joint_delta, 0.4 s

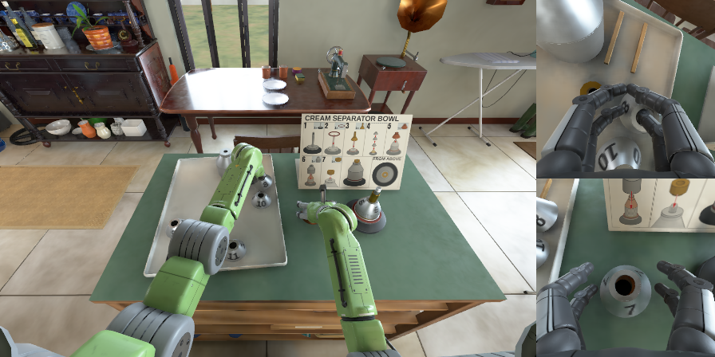R joints -3 -31 65 71 19 -71 111, 601 -171 36, 71 3 -71, 4 -100 0, 88, tips 19 -52 147, 18 52 147, -18 52 146, -18 -52 147. L joints -14 29 46 18 14 -74 148, 756 57 40, 51 -2 -86, 32 -92 21, 0, tips 18 8 146, 18 -6 145, -18 -8 145, -18 8 146. Torso joints 725. Base. Camera 115 -1 693, 70 0 -72, 0 -100 0

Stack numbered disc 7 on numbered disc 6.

R499500500500499500501491t500505500i500496500m500495500r500505500 L500500500500500501500500t500491496i500512493m500512494r500487493 B500500500
